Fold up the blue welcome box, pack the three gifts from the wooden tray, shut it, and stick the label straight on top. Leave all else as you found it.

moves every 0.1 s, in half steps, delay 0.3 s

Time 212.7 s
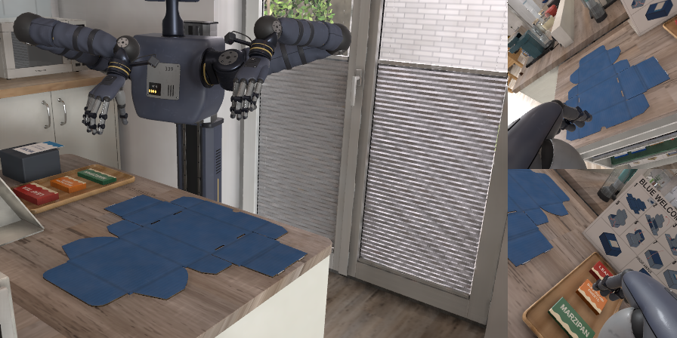C519 R404590601500600500461500408096t515488623i521606624m504606625r487607622l472604602e337531647 L495573585500600500539500592096t515512623i521394624m504394625r487393622l472396602e562534664

hold
R500494500 L500494500
R500480500e500482500 L500480500e500482500
R500464500e500464500 L500466500e500464500
R498458500e500458500 L500458502e500456500
R498464502e500462500 L500464502e500460500
R500478500e500474500 L500476500e500472500
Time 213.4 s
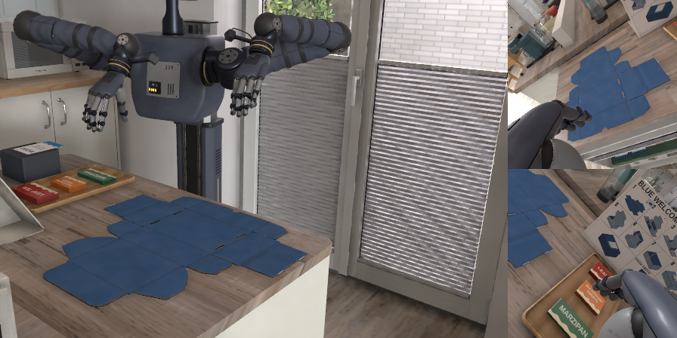C519 R405585600500600500461500408096t515488623i521606624m504606625r487607622l472604602e337527647 L495569585500600500539500592096t515512623i521394624m504394625r487393622l472396602e562531663

R500492500e502492498
hold
hold
hold
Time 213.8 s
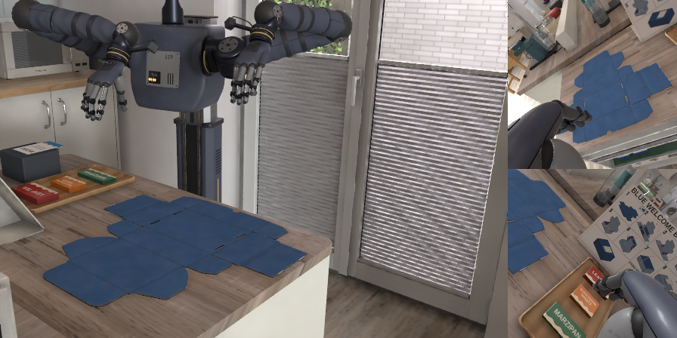C519 R404580601500600500461500408096t515488623i521606624m504606625r487607622l472604602e337521647 L495564585500600500539500592096t515512623i521394624m504394625r487393622l472396602e562525664

hold
B500500503
R500500500 B499500510
B499500519
B498500527
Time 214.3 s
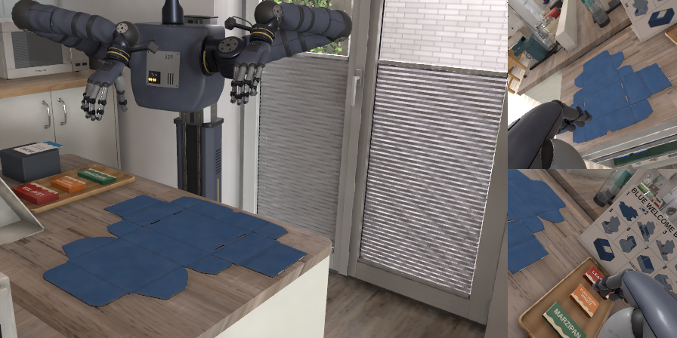C519 R404580601500600500461500408096t515488623i521606624m504606625r487607622l472604602e337522647 L496564585500600500538500592096t515512623i521394624m504394625r487393622l472396602e562525664

L502500502 B498500535
R502500500 L502500502 B498500542
R502500500 B497500548
B496500554
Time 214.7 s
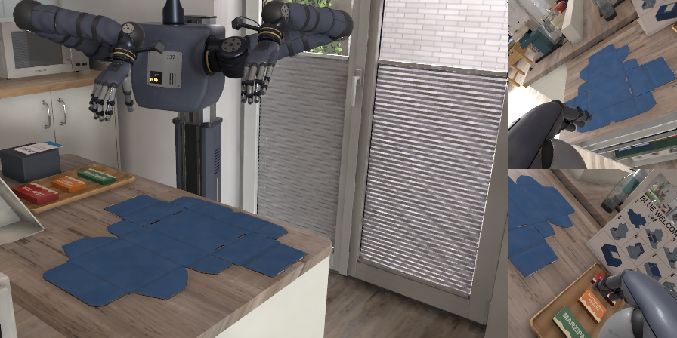C519 R413580599500600500469500405096t515488623i521606624m504606625r487607622l472604602e342522640 L505564590500600500531500595096t515512623i521394624m504394625r487393622l472396602e565525674

L501500502 B496500560
B496500566
R502498501 B496500571
B495500575
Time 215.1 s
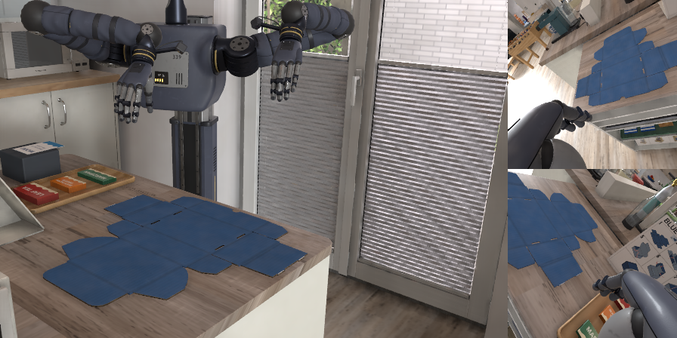C519 R431580598500600500484500401096t515488623i521606624m504606625r487607622l472604602e354522626 L523564604500600500516500599096t515512623i521394624m504394625r487393622l472396602e569525696

B495500577
L501498503 B495500580
B495500582
B495500584
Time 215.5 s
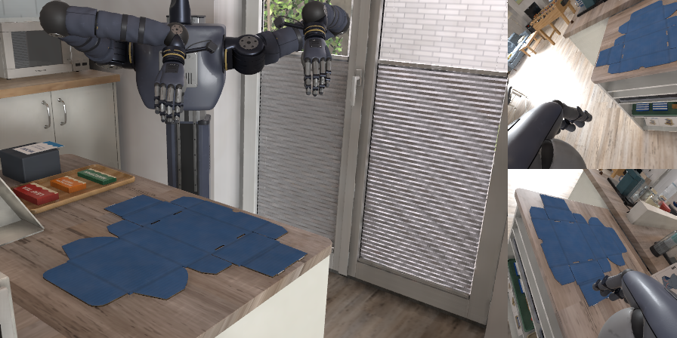C519 R456580601500600500506500400096t515488623i521606624m504606625r487607622l472604602e375522612 L544564627500600500494500600096t515512623i521394624m504394625r487393622l472396602e568525728

B495500584
R500500500 B495500584
B494500582
B494500580
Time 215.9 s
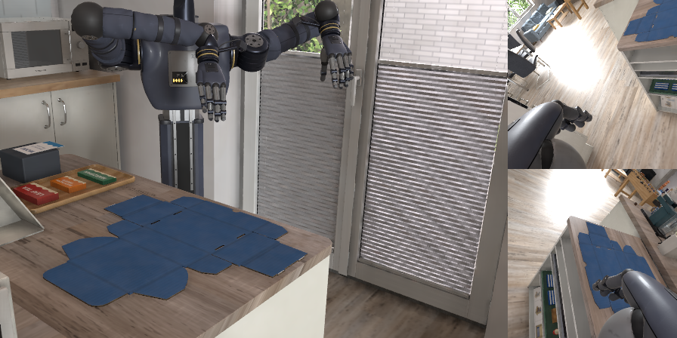C519 R482580610500600500531500405096t515488623i521606624m504606625r487607622l472604602e401522601 L561564658500600500469500595096t515512623i521394624m504394625r487393622l472396602e559525761

B495500578
B496500574
L499500498 B496500569
B496500564
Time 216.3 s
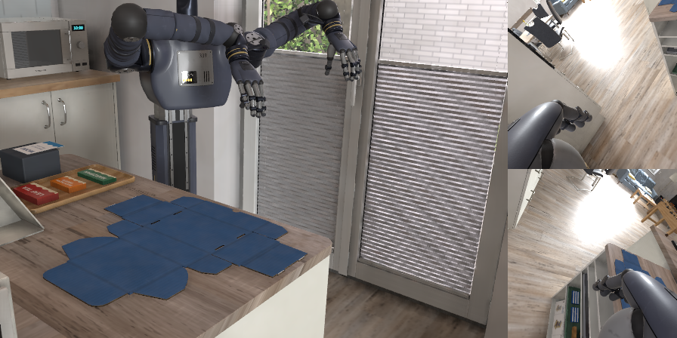C519 R504580626500600500553500415096t515488623i521606624m504606625r487607622l472604602e428522597 L569564692500600500447500585096t515512623i521394624m504394625r487393622l472396602e543525791

B496500559
B496500553
R497500499 L499500498 B497500546
B497500539
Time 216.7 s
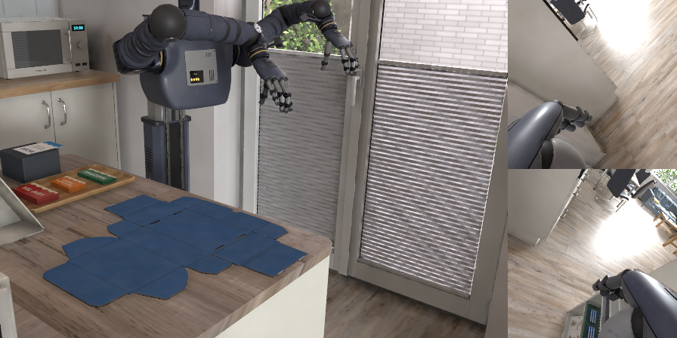C519 R519580642500600500569500427096t515488623i521606624m504606625r487607622l472604602e450522599 L570564719500600500431500573096t515512623i521394624m504394625r487393622l472396602e524525811

B498500532
B498500524
L500498498 B499500516
R498500498 L499498496 B499500508
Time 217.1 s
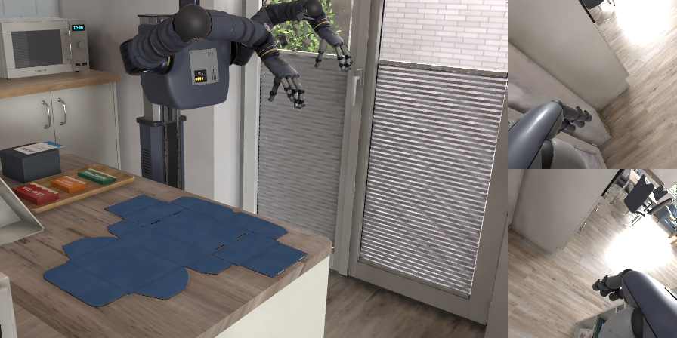C519 R527580654500600500577500436096t515488623i521606624m504606625r487607622l472604602e463522602 L568564736500600500423500564096t515512623i521394624m504394625r487393622l472396602e511525822

L499500496 B502500502
B507500499
R502500498 B515500499
B523500499
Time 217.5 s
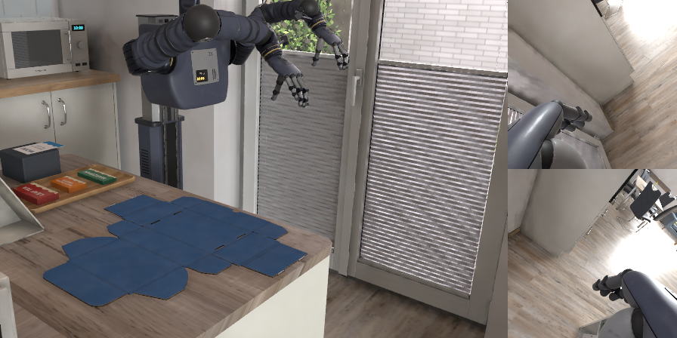C519 R528580657500600500579500439096t515488623i521606624m504606625r487607622l472604602e466522603 L567564740500600500421500561096t515512623i521394624m504394625r487393622l472396602e508525824

B530500498
B536500497
B543500498
B549500498
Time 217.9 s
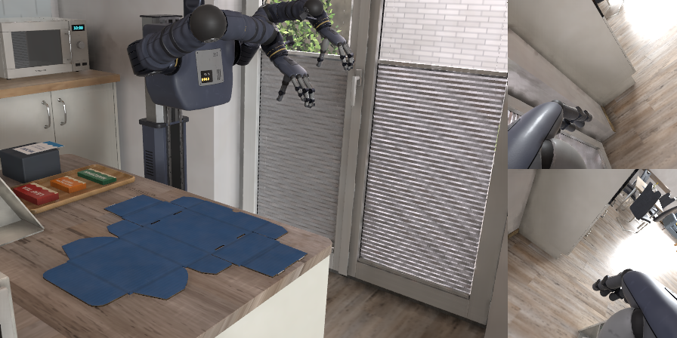C519 R535580651500600500579500439096t515488623i521606624m504606625r487607622l472604602e474522597 L574564735500600500421500561096t515512623i521394624m504394625r487393622l472396602e515525819

B554500499
B559500499
B563500500
B566500500
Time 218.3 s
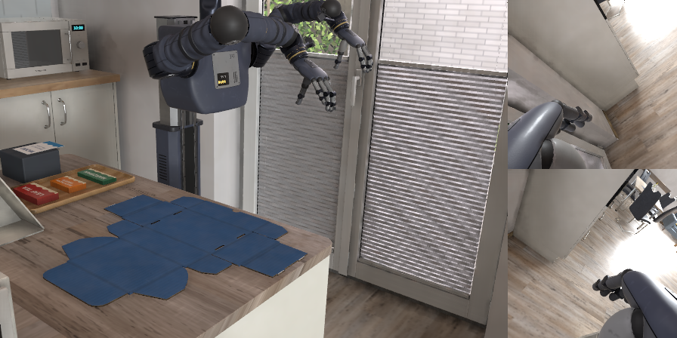C519 R551580638500600500579500439096t515488623i521606624m504606625r487607622l472604602e490522585 L590564721500600500421500561096t515512623i521394624m504394625r487393622l472396602e532525806

R500500498 B569500500
B571500500
B572500500
B572500500
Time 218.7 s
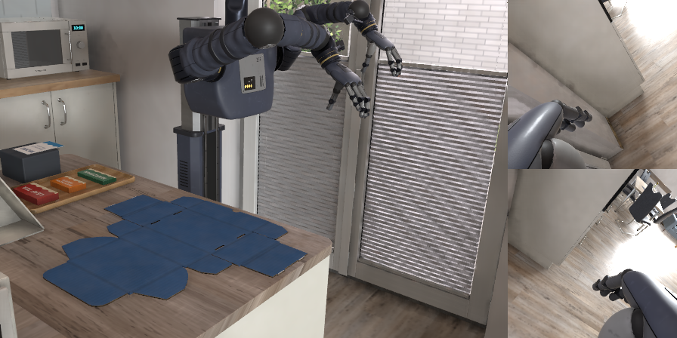C519 R574580620500600500579500438096t515488623i521606624m504606625r487607622l472604602e512522567 L613564704500600500421500561096t515512623i521394624m504394625r487393622l472396602e555525788

B571500500
B570500500
B568500500
B565500500
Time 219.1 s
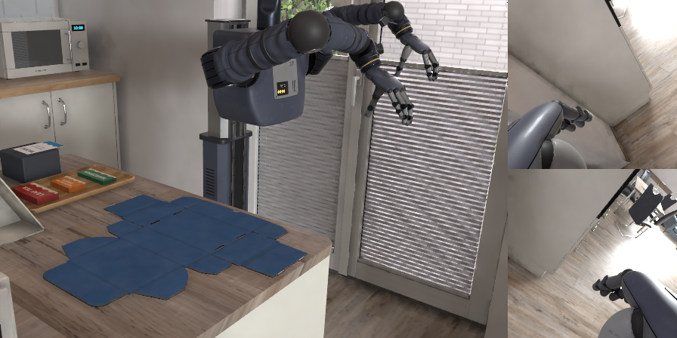C519 R599580601500600500579500439096t515488623i521606624m504606625r487607622l472604602e537522548 L638564684500600500421500561096t515512623i521394624m504394625r487393622l472396602e579525769

B562500500
B557500500
B552500500
B546500500
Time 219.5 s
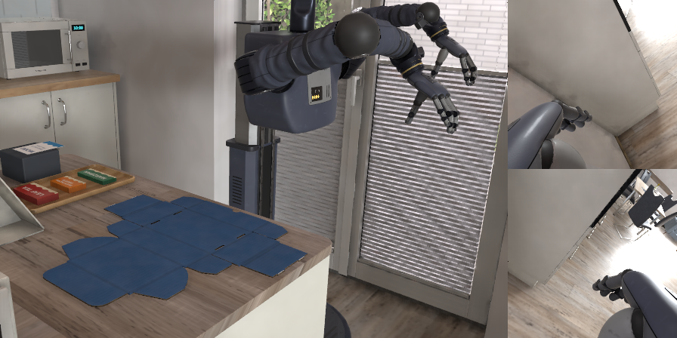C519 R622580583500600500579500438096t515488623i521606624m504606625r487607622l472604602e559522530 L661564667500600500421500561096t515512623i521394624m504394625r487393622l472396602e602525752

B540500500
B534500500
B527500500
B520500500
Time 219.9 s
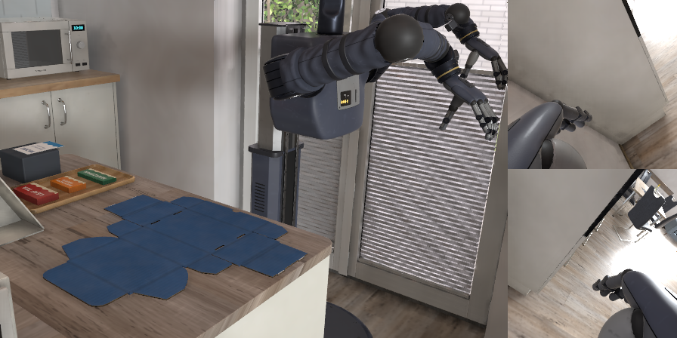C519 R638580570500600500579500438096t515488623i521606624m504606625r487607622l472604602e575522518 L677564654500600500421500561096t515512623i521394624m504394625r487393622l472396602e618525739

B512500500
hold
B501500497
B499500492
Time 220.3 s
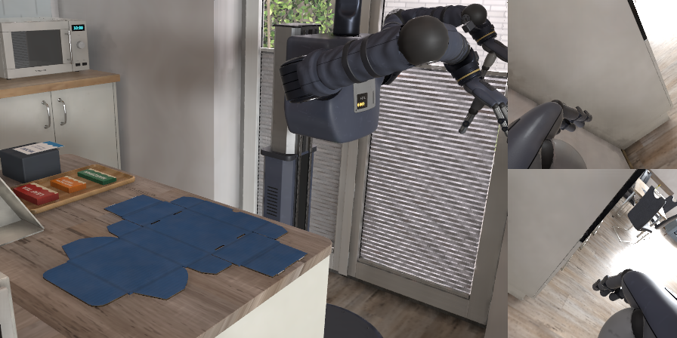C519 R645580565500600500579500438096t515488623i521606624m504606625r487607622l472604602e582522512 L684564648500600500421500562096t515512623i521394624m504394625r487393622l472396602e626525733

B499500484
B498500477
B498500470
R498500498 B498500464
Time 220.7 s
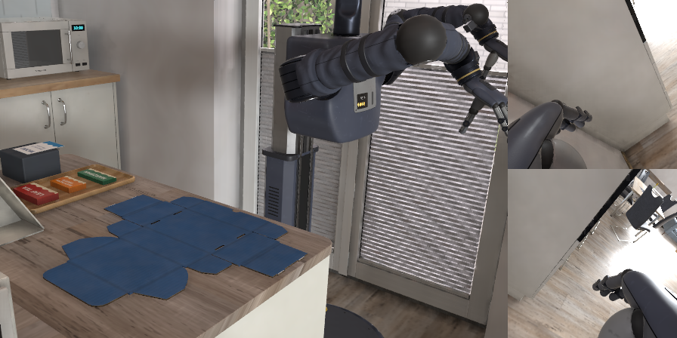C519 R643580563500600500577500436096t515488623i521606624m504606625r487607622l472604602e580522511 L684564645500600500423500564096t515512623i521394624m504394625r487393622l472396602e628525731

L498498498 B498500458
B497500452
R499500498 B497500447
B496500442
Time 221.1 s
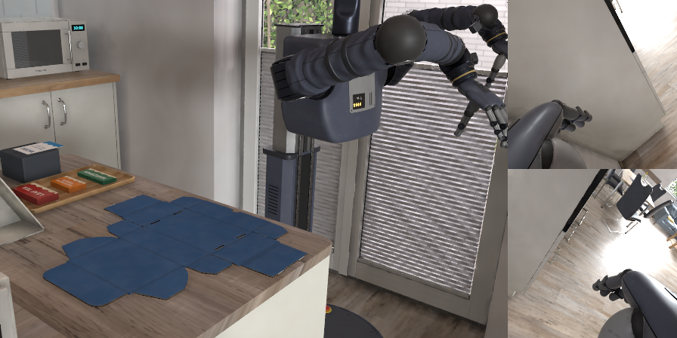C519 R635580554500600500570500429096t515488623i521606624m504606625r487607622l472604602e567522509 L685564632500600500430500571096t515512623i521394624m504394625r487393622l472396602e638525723

B496500437
B496500432
L499500498 B496500428
R499500498 B495500424
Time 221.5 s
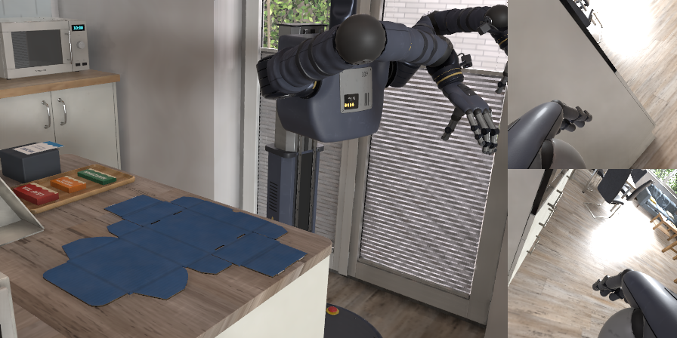C519 R620580542500600500557500418096t515488623i521606624m504606625r487607622l472604602e545522510 L683564609500600500443500582096t515512623i521394624m504394625r487393622l472396602e653525708

B495500422
B495500420
B495500418
B495500416
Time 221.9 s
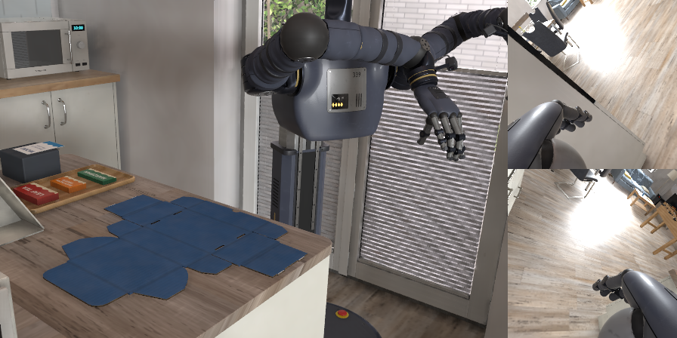C519 R599580530500600500537500407096t515488623i521606624m504606625r487607622l472604602e518522516 L675564581500600500463500593096t515512623i521394624m504394625r487393622l472396602e668525684

B495500415
B495500414
B495500414
B495500416
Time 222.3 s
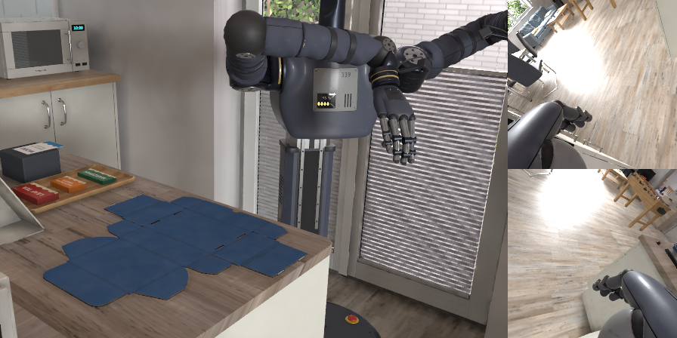C519 R572580523500600500512500401096t515488623i521606624m504606625r487607622l472604602e490522529 L659564554500600500488500599096t515512623i521394624m504394625r487393622l472396602e678525655

B495500418
B495500419
B495500421
B495500424
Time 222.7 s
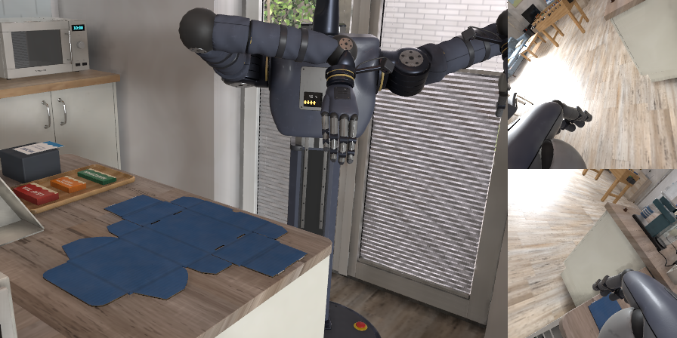C519 R544580523500600500487500401096t515488623i521606624m504606625r487607622l472604602e466522550 L636564531500600500513500599096t515512623i521394624m504394625r487393622l472396602e679525624

B496500428
B496500432
B496500437
B496500442
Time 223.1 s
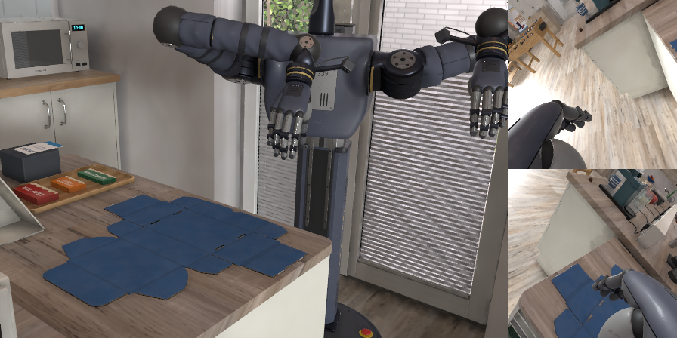C519 R519580529500600500465500406096t515488623i521606624m504606625r487607622l472604602e450522573 L610564516500600500535500594096t515512623i521394624m504394625r487393622l472396602e674525596

B497500447
B497500453
L502500500 B497500459
R502500500 B497500465
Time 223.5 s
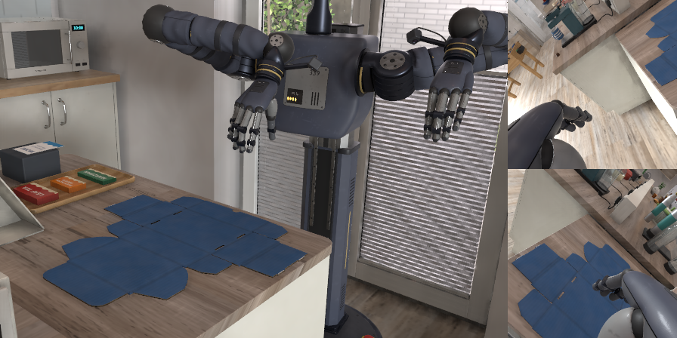C519 R501580537500600500448500414096t515488623i521606624m504606625r487607622l472604602e441522593 L589564508500600500552500586096t515512623i521394624m504394625r487393622l472396602e666525576

B498500471
B499500477
B499500484
R502500498 L502500500 B499500491
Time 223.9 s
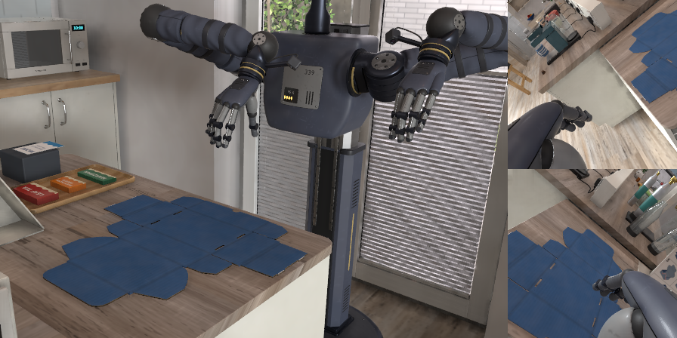C519 R492580544500600500439500420096t515488623i521606624m504606625r487607622l472604602e438522606 L575564506500600500561500580096t515512623i521394624m504394625r487393622l472396602e660525565

hold
hold
hold
hold
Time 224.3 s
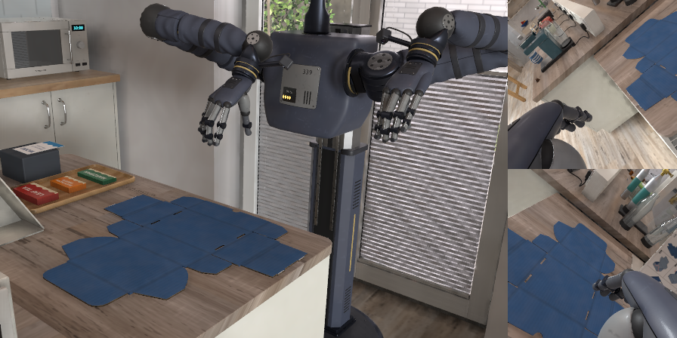C519 R489580546500600500437500423096t515488623i521606624m504606625r487607622l472604602e437522610 L571564505500600500563500577096t515512623i521394624m504394625r487393622l472396602e657525562

R498500500
hold
hold
E499500
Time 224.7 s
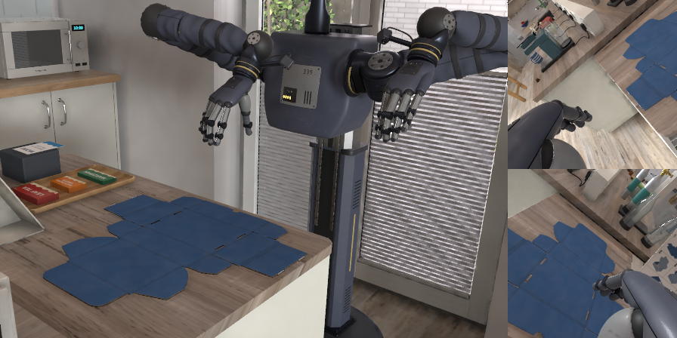C519 R489580546500600500437500423096t515488623i521606624m504606625r487607622l472604602e437522609 L572564505500600500563500578096t515512623i521394624m504394625r487393622l472396602e658525562

E486502
E459507
E425512
E398516
E387518
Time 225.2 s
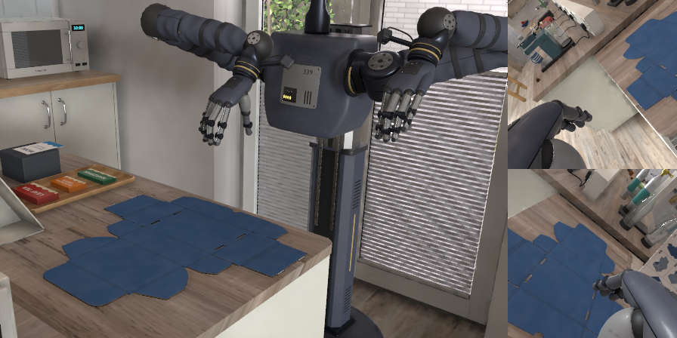C519 R489580546500600500437500422096t515488623i521606624m504606625r487607622l472604602e437522609 L572564505500600500563500578096t515512623i521394624m504394625r487393622l472396602e658525562

E396517
E422513
hold
hold
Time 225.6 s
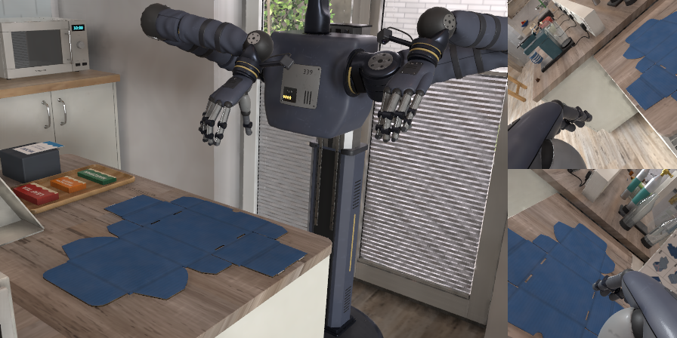C519 R489580546500600500437500422096t515488623i521606624m504606625r487607622l472604602e437522609 L572564505500600500563500578096t515512623i521394624m504394625r487393622l472396602e658525562

hold
hold
hold
hold
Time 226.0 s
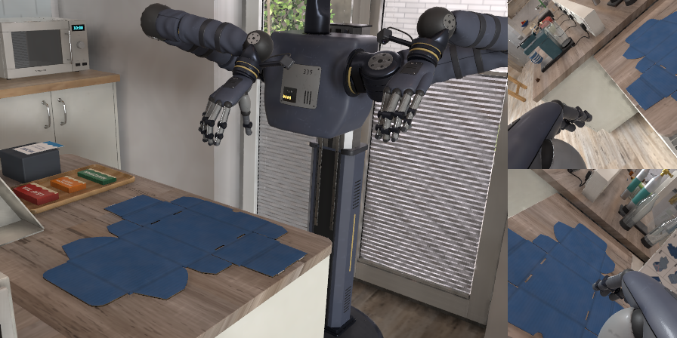C519 R489580546500600500437500422096t515488623i521606624m504606625r487607622l472604602e437522609 L572564505500600500563500578096t515512623i521394624m504394625r487393622l472396602e658525562

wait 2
R504502501501500496500
R510506504502500491500
R516512506504502484500e494506503
R523516507506502476500e492506506
R530518511507504469500e490510508
R539516514508506461500e486516509
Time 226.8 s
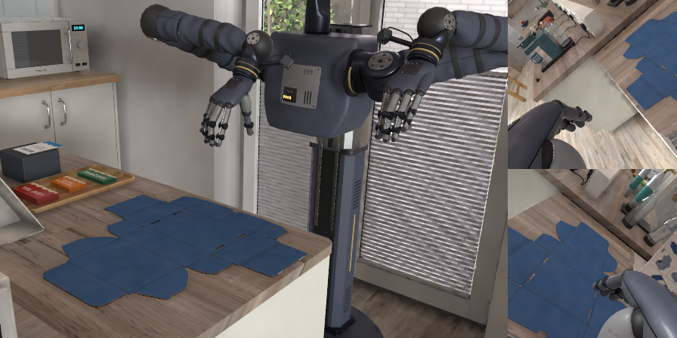C519 R491581547504600501437504423096t515488623i521606624m504606625r487607622l472604602e437523610 L572564505500600500563500578096t515512623i521394624m504394625r487393622l472396602e658525562

R549514515511508456500e482520511
R556508516512510448500e481524512
R562502516514512440500e482524514
R563490514515518433500e478528518
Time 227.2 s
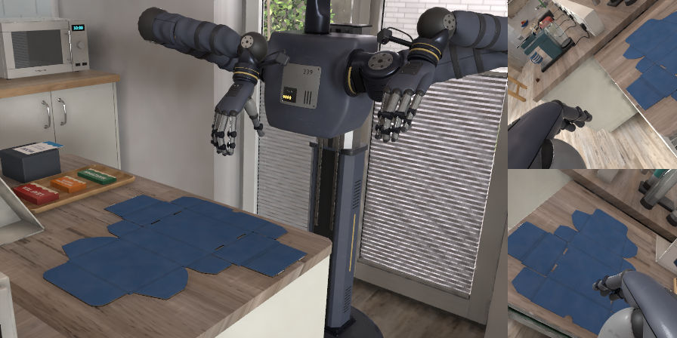C519 R499585549529595506437524426096t515488623i521606624m504606625r487607622l472604602e434526611 L572564505500600500563500578096t515512623i521394624m504394625r487393622l472396602e658525562

R564476510517522428500e477532519
R564460504519526423500e475536521
R555444496522532417500e476538524
R542428484523538413500e473538530
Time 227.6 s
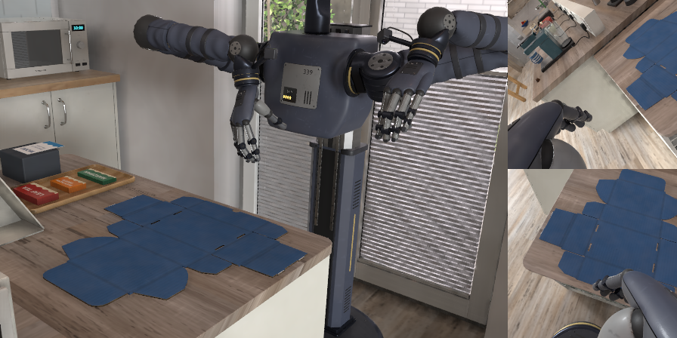C519 R514583553569571510449558437096t515488623i521606624m504606625r487607622l472604602e430532615 L572564505500600500563500578096t515512623i521394624m504394625r487393622l472396602e658525562

R524414473526544410500e475538531
R501406463527546408500e476540532
R475404453527548405500e476536538
R451408450527550408500e480536536
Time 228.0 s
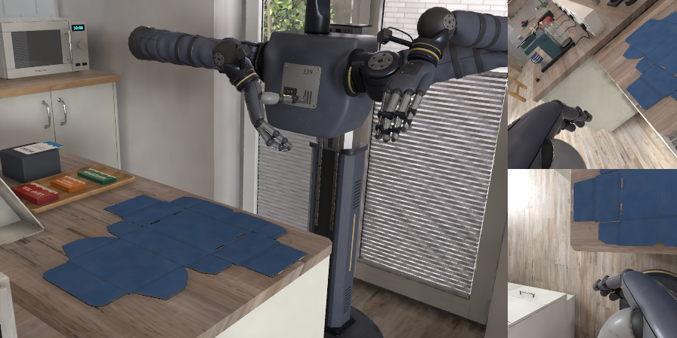C519 R527568550599516495483589459096t515488623i521606624m504606625r487607622l472604602e425539620 L572564505500600500563500578096t515512623i521394624m504394625r487393622l472396602e658525562

R428416451524550414500e482534538
R413430456522550423500e482524540 Le500502500
R401452461524552430500
R389472464525554434500
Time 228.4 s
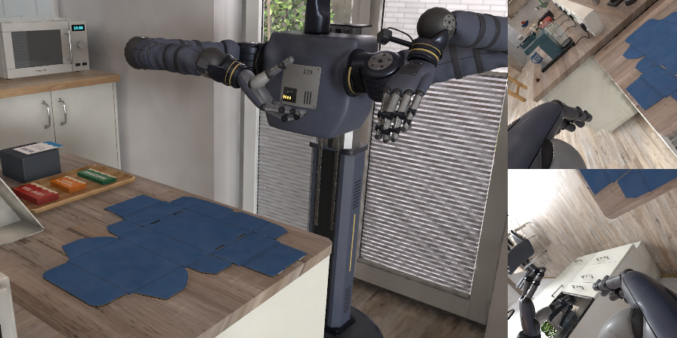C519 R519545539580458458535590475096t515488623i521606624m504606625r487607622l472604602e420546627 L572564505500600500563500578096t515512623i521394624m504394625r487393622l472396602e658524562

R377492466530556438500e486520539
R366514469537558439500e489524536
R356532471541558434500e493520529
R352544476543556429500e495524523
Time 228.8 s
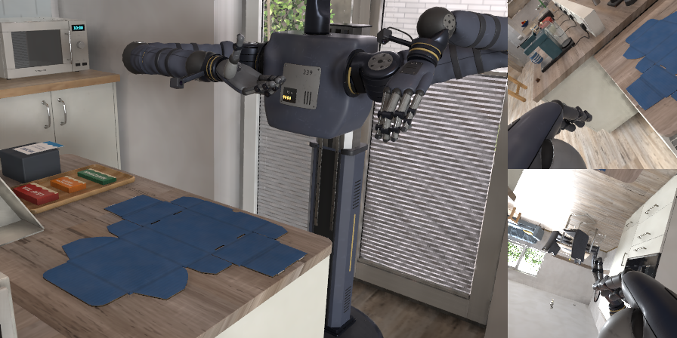C519 R495535528528439425566568469096t515488623i521606624m504606625r487607622l472604602e417550636 L572564505500600500563500578096t515512623i521394624m504394625r487393622l472396602e658525562

R352552484545554422500e495528523
R360562494543552417500e498532517
R373572506540550415500e499534516
R392578521539546416500e501530514
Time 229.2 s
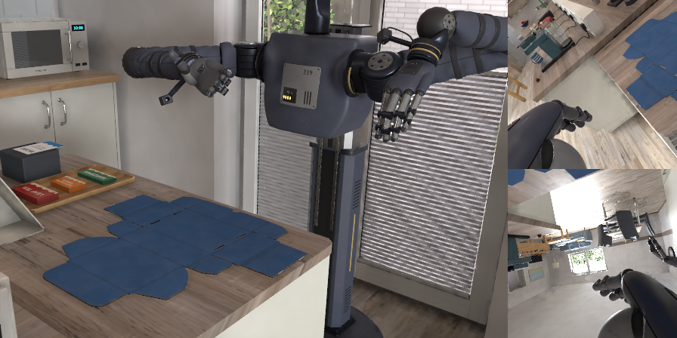C519 R461544522467468411579543456096t515488623i521606624m504606625r487607622l472604602e416555642 L572564505500600500563500578096t515512623i521394624m504394625r487393622l472396602e658525562

R412578531536542419500e502528513
R432576538536540422500e501524514
R450570543535536426500e501520514
R467564545532530432500e502522513
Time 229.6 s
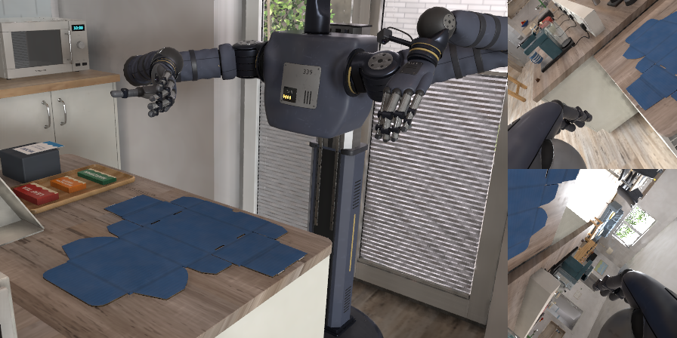C519 R434562525435527429576509435096t515488623i521606624m504606625r487607622l472604602e416561646 L572564505500600500563500578096t515512623i521394624m504394625r487393622l472396602e658525562

R481556548531526436500e502522513
R492546547528524442500e502520513
R498536544524520446500e502516513
R503528541523516451500e502514510
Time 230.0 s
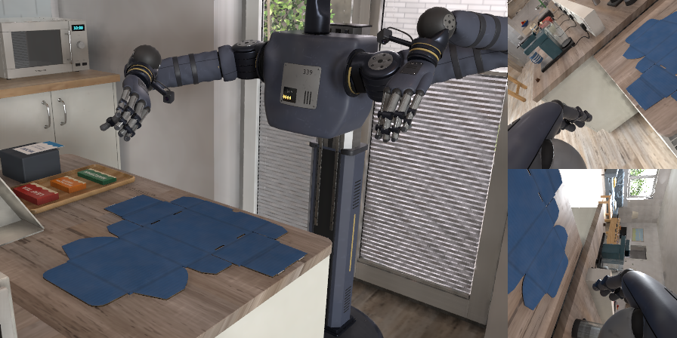C519 R424579535449575457557492418096t515488623i521606624m504606625r487607622l472604602e416566649 L572564505500600500563500578096t515512623i521394624m504394625r487393622l472396602e658525562

R506520538521514457500e502510507
R509514532518510465500e502510507
R507508528514508470500e502508507
R507506522512506475500e502508504
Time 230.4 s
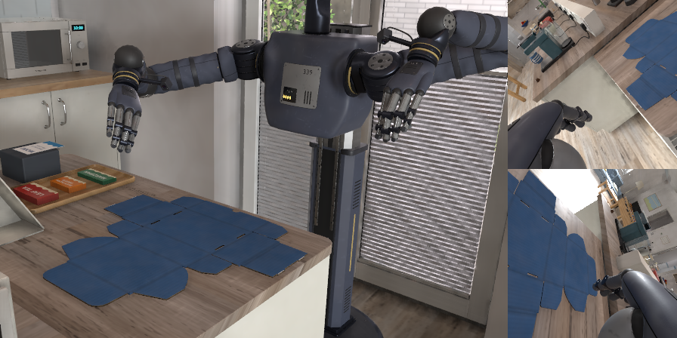C519 R425587546479595479541489409096t515488623i521606624m504606625r487607622l472604602e416569652 L572564505500600500563500578096t515512623i521394624m504394625r487393622l472396602e658525562

R504502517509504481500
R503502511506502487500
R503500506504502493500
hold
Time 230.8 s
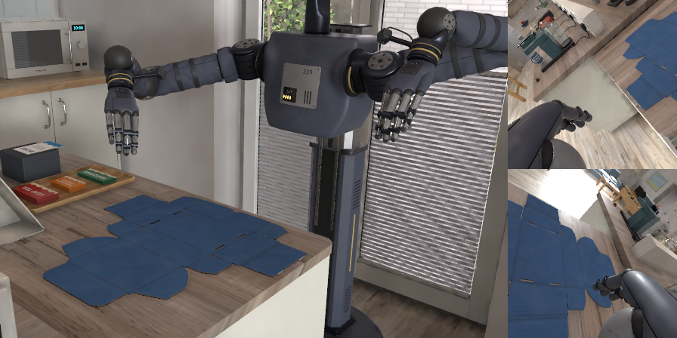C519 R428589552498599489533490406096t515488623i521606624m504606625r487607622l472604602e417571653 L572564505500600500563500578096t515512623i521394624m504394625r487393622l472396602e658525562

R500500500
hold
hold
Lt501500500i500499500
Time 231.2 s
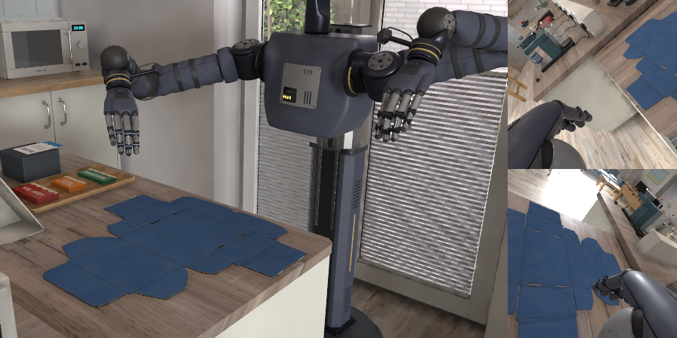C519 R428589553503600492532491406096t515488623i521606624m504606625r487607622l472604602e417571653 L572564505500600500563500578096t515512623i521394624m504394625r487393622l472396602e658525562

Lt524485503i501491496m500495499r500499500
Lt552455494i502480490m500483497r499490497l499497498
Lt557426475i505465476m500470490r498479491l496495496
Lt528412456i505469475m500463481r496475486l491488490
Lt493427458i503483484m500476486r496475482l489482483
Li501495494m501488490r497485487
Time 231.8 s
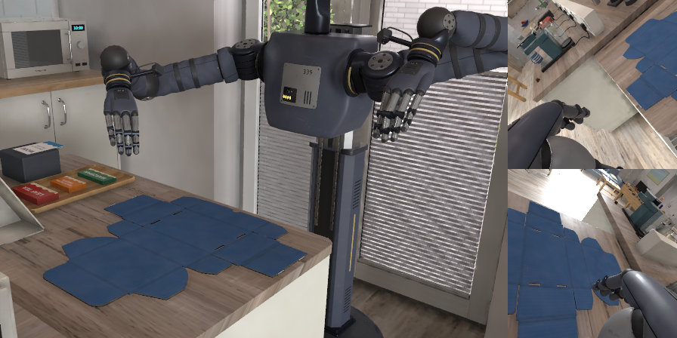C519 R428589553503600492532491406096t515488623i521606624m504606625r487607622l472604602e417571653 L572564505500600500563500578081t567471618i523375614m504376622r486382618l471394601e658525562

Lm501494494r499495496l497496495
Lt491498502i501506506m500510507r500505504l499498498
Lt493507511i502514513m500562521r502536520l501514510
Lt487515515i502526520m500603493r505585506l508553513
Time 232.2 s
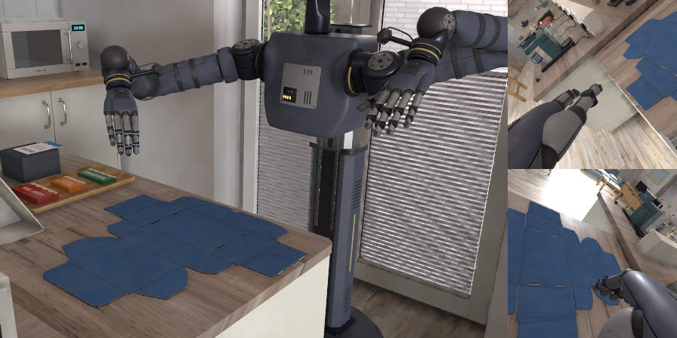C519 R428589553503600492532491406096t515488623i521606624m504606625r487607622l472604602e417571653 L572564505500600500563500578031t562400576i526357598m505350606r483359601l461380589e658525562

Lt479519514i502522515m501591449r507595462l516580487
Lt480516510r505561438l514563456
Lt488508502i500509504r502517452l511527455
Lt496502499l503503477
